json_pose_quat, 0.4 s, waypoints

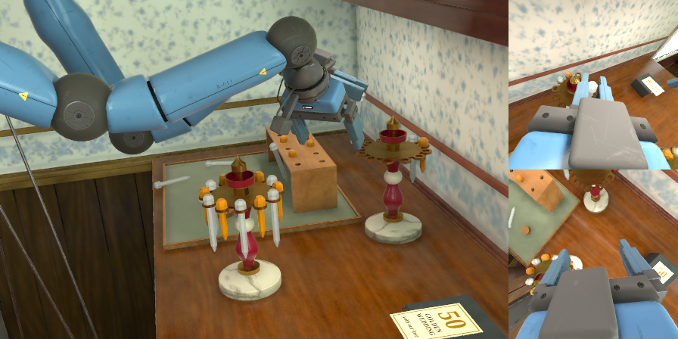R 615 254 301, 8 54 -84, 99 -14 0, 94. L 620 458 332, 93 -2 -37, -4 -100 -5, 19. Base. Camera 897 -709 637, -38 85 -36, 92 38 -8
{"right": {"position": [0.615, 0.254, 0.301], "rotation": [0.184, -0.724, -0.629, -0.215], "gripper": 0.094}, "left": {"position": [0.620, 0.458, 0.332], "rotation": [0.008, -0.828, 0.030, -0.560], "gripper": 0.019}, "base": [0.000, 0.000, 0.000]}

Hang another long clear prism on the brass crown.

{"left": {"position": [0.704, 0.446, 0.328], "rotation": [0.010, -0.769, -0.012, -0.639], "gripper": 0.007}}
